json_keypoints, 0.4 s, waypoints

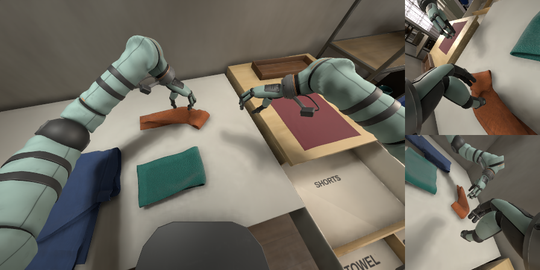R 536 -159 892, 9 24 -97, 31 91 26, 30, tips 12 18 104, 18 61 105, 3 61 105. L 580 76 859, 1 13 -99, -4 99 13, 40, tips 13 -13 105, 18 -66 106, 3 -66 105. Base. Head 0 42. Camera 213 -1 1233, 54 0 -84, 0 -100 0
{"right": {"points": [525.4, -187.5, 1008.3, 527.9, -181.4, 886.0, 543.6, -135.7, 898.7], "thumb": [12.5, 18.2, 104.4], "index": [18.1, 60.6, 105.2], "middle": [3.3, 60.9, 105.4]}, "left": {"points": [578.3, 60.5, 977.8, 578.7, 106.3, 862.9, 581.0, 46.7, 854.9], "thumb": [12.9, -13.0, 104.6], "index": [18.0, -65.7, 105.6], "middle": [3.3, -65.8, 105.3]}, "base": [0.0, 0.0, 0.000], "head": [-0.001, 0.732]}

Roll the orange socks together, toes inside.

{"right": {"points": [525.5, -187.8, 1008.3, 528.0, -181.6, 886.0, 543.6, -136.1, 898.7], "thumb": [12.3, 18.3, 104.4], "middle": [3.4, 60.8, 105.4]}, "left": {"points": [563.7, -9.1, 954.0, 587.7, 39.5, 842.8, 562.9, -13.4, 830.4], "thumb": [12.8, -12.8, 104.7], "index": [18.0, -65.7, 105.7], "middle": [3.2, -65.6, 105.3]}, "base": [0.0, -0.1, 0.000]}
